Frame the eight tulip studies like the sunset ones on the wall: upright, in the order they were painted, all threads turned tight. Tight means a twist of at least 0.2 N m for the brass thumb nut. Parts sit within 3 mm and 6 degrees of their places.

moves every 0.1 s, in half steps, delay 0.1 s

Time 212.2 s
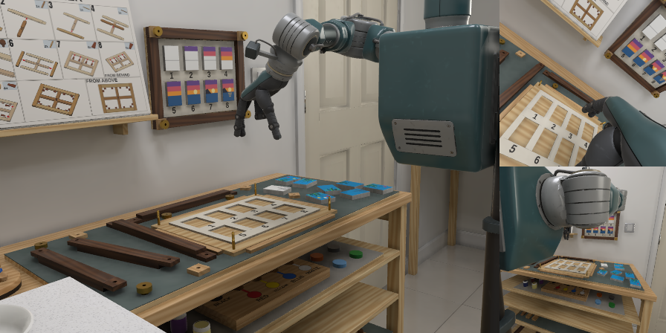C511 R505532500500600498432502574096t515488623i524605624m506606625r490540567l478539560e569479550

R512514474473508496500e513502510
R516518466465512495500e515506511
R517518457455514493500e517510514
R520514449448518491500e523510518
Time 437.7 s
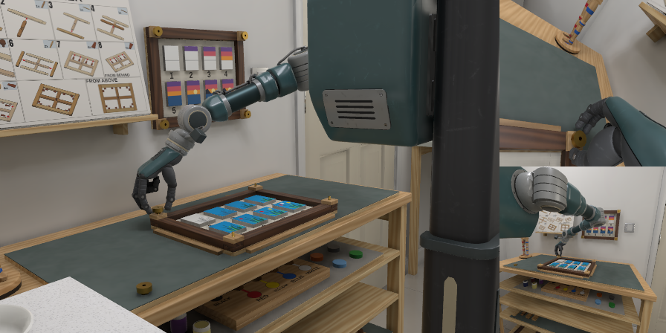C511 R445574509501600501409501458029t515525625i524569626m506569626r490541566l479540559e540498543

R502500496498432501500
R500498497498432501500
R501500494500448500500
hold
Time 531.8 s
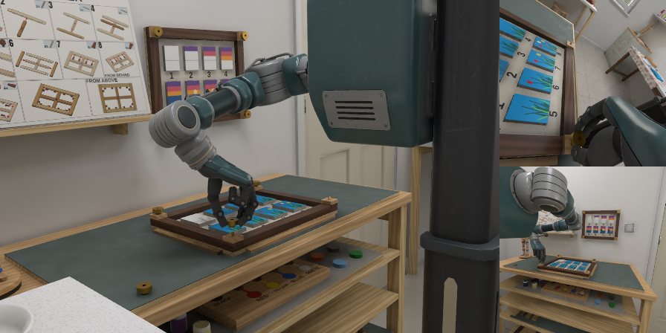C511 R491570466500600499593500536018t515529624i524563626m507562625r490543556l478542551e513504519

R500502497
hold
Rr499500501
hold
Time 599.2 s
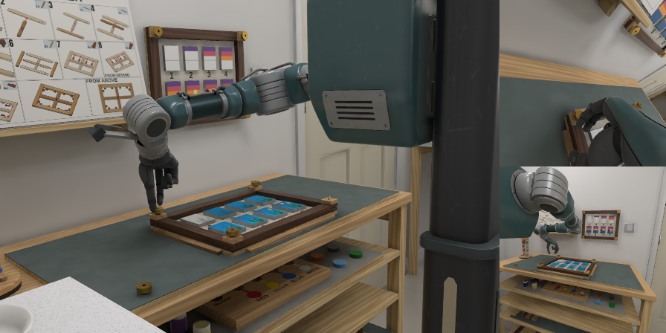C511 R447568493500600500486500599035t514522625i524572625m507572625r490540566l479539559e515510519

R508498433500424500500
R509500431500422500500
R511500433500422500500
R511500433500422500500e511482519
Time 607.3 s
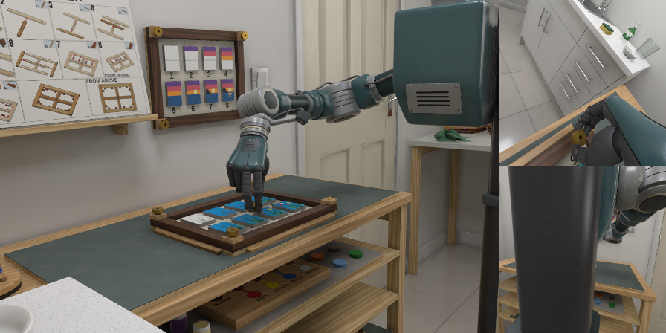C511 R504566479500600500477500403018t515531624i524564625m506564625r490543556l478542551e561520561

B500483499
hold
hold
hold
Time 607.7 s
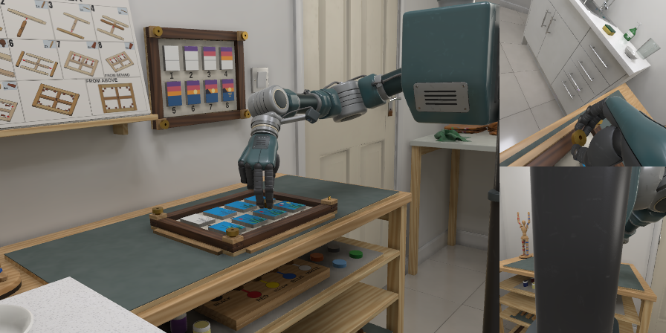C511 R509566484500600500476500403018t515531624i524564625m506564625r490543556l478542551e566520567

R506494505500492500500 B500499500
R516488515500480500500
R526484525500464500500
R533486535500450500500e502480516
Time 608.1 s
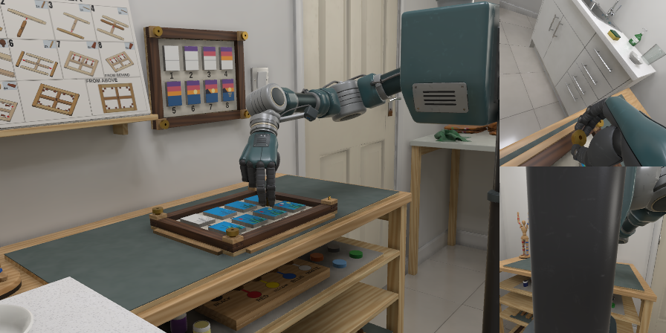C511 R510564485500600500486500401018t515531624i524564625m506564625r490543556l478542551e567520568

R538490541500438500500e500472517
R545496547500430500500e498478511
R549500549502426499500
R550500550502426499500
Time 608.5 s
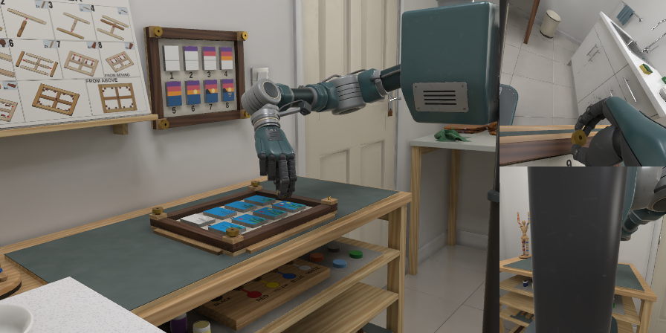C511 R519563494499600500531500405018t515531624i524564625m506564625r490543556l478542551e567516571

R549500549502424499500
R549500549502424499500
R549500549502424499500e498486504
R550500550502426499500e498482507
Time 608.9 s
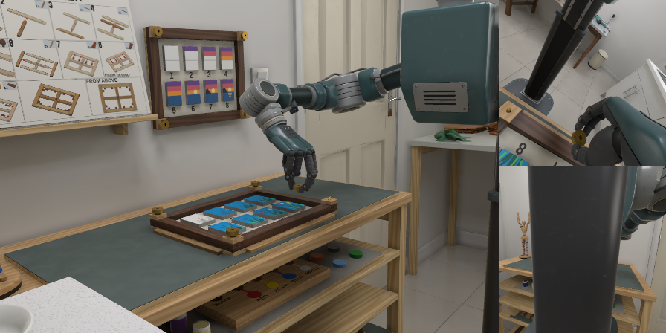C511 R528563505499600499576500435018t515531624i524564625m506564625r490543556l478542551e567515572

R550500550503426498500e499480508
R549502549503424498500e502484509
R547508550502424499500e503486510
R547518550502426499500
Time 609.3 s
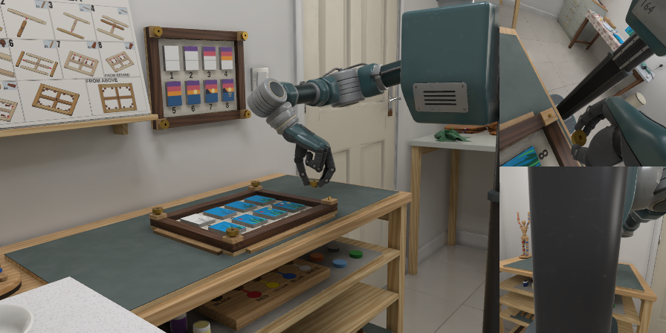C511 R538563516500600499599500483018t515531624i524564625m506564625r490543556l478542551e567511574

R543530545502432499500
R537536537503442500500
R529532526503458500500e506488511
R519520516502472499500e499472508
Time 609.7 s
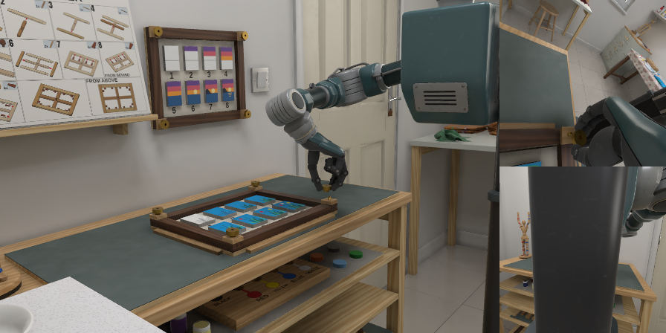C511 R547569525500600500596500529018t515531624i524564625m506564625r490543556l478542551e570511577

R508508507500486500500e495474504
R503502500
hold
hold
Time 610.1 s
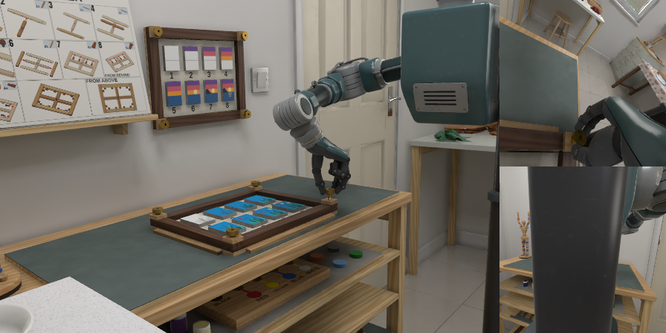C511 R548571527500600500593500537018t515531624i524564625m506564625r490543556l478542551e570507578

R500500497502500499500
R500502497e503518498
R500504497
hold
R502506499
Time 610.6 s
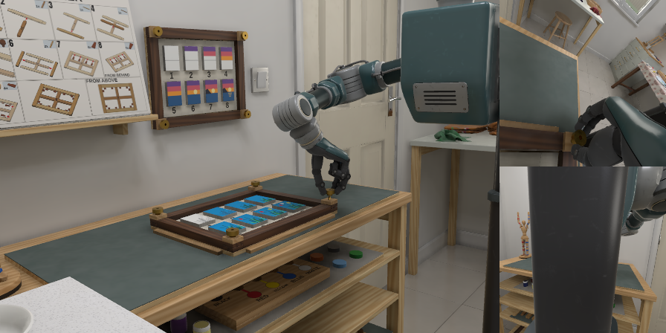C511 R548572526500600500593500537018t515531624i524564625m506564625r490543556l478542551e570509578

R502508499
R500510497
R499508498
R500506497
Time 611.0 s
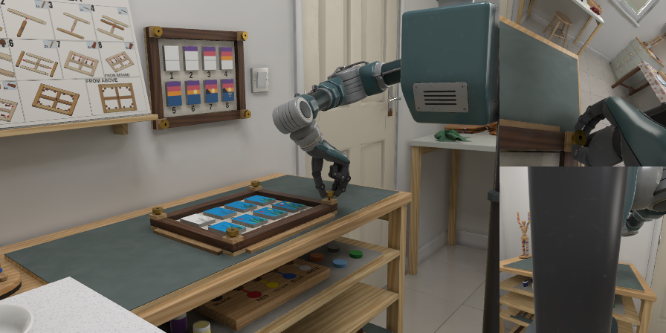C511 R548573526500600500593500537018t515531624i524564625m506564625r490543556l478542551e570510578

R502502499
hold
hold
R502500499500540500500t502515496i498492498m500492497e498462511
R502500499500580500500t502517495m500491496e511456529
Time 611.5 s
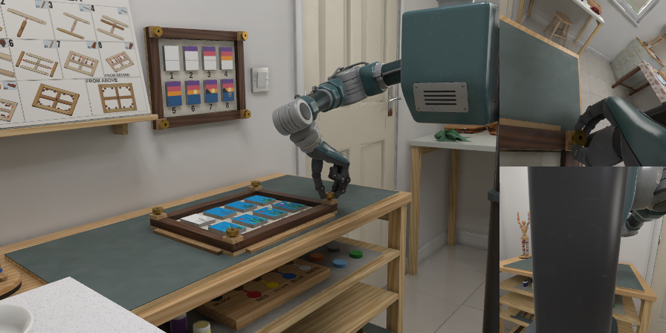C511 R548574526500600500593500537018t515530624i524564625m506563625r490543556l478542551e570510578

R500500500500598500500
R502500499498600501500
R502500499498600501500
R502500499498600501500
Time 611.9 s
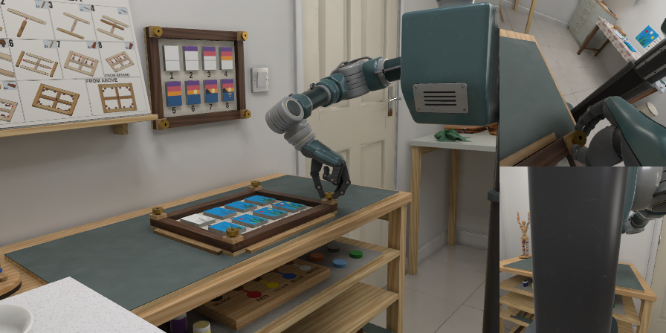C511 R548574527500600500597500475018t515530624i523564625m507563625r490543556l478542551e576507585

R502500499500600500500
R502500499500598500500
R502500499498598501500e582506546
R502500499498598501500
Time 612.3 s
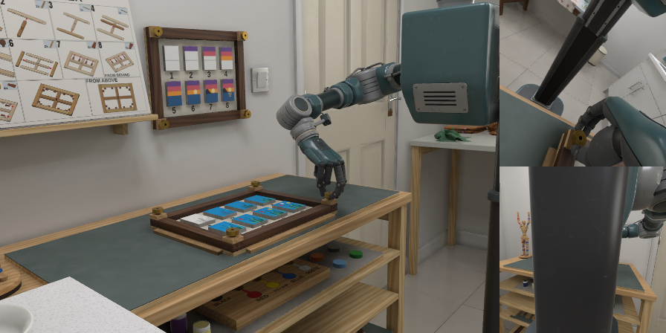C511 R548574527500600500556500417018t514530624i523563625m507563625r490543556l478542551e591511596

R502500499500598500500
R502500499500598500500e574490532
R500500497501592502500
R500500497501584502500e547482520
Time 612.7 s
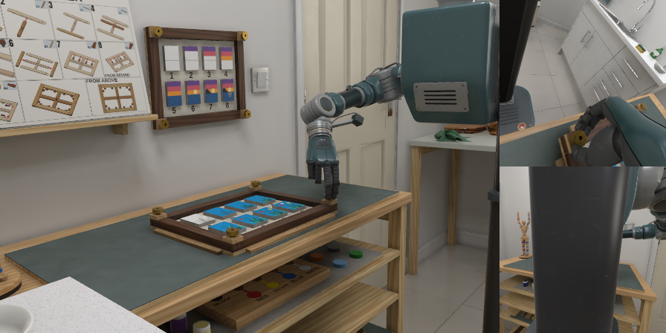C511 R549574527501600500489500401018t514530624i523564625m507563625r490543556l478542551e607510604

R500500497500578503500
R502500496500578500500
R502500496500580500500
R502500496500588500500
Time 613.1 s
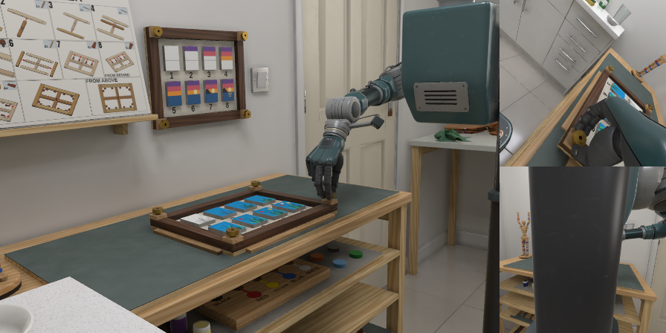C511 R549574526500600500436500424018t514531624i523564625m507563625r490543556l478542551e616511607

R500500497500596500500
R500500497500600500500
R499500496501600502500
R499500496503600500500e449586435
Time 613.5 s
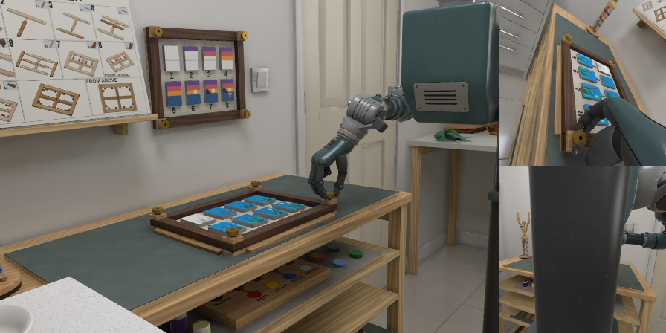C511 R549574526500600499402500479018t514531624i523564625m507563625r490543556l478542551e619527601

R499500496502600499500
R498500497502590499500
R500500497502574499500e451552434
R500500497504544499500t504517495i499492497m499492497
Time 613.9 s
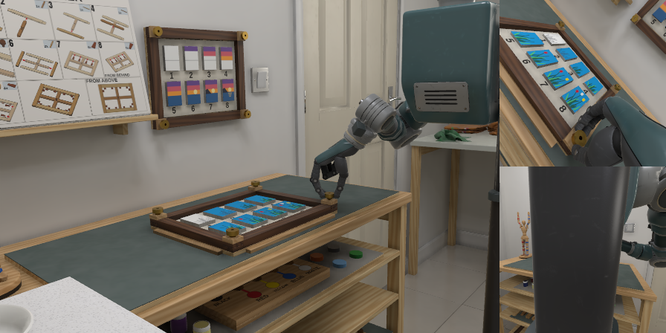C511 R549573526499600499411500547018t514530624i523563625m507563625r490543556l478542551e609544586

hold
R500500497502502499500
hold
R500500497502498499500t502513496i499494498m500494498
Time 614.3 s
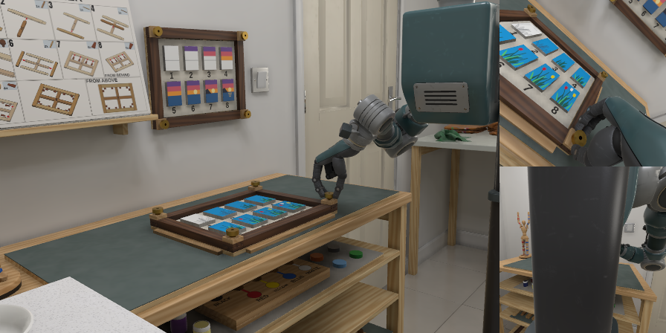C511 R549574526499600500422499563018t515530625i523563625m506563625r490543556l478542551e605548581

R500498497502486499500t501504499i500498499m500498499
R499498498500470500500t500499500i500501500m500501500
R499500498500442500500t500499500i500501500m500501500
R500500497500418500500t499499500i500502500m500502500e551434575
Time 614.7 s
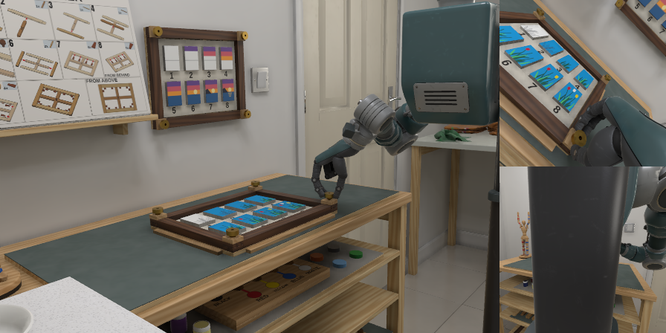C511 R549573526499600500416499554020t516529625i524564625m506563625r490543556l478542551e607546584

R502500499500406500500t499498500i500503500m500502500
R502498499500404500500t499497500i500503500m500503500
R500498497499402498500i500501500
R500500497499402498500r500497503l500499501e521404549
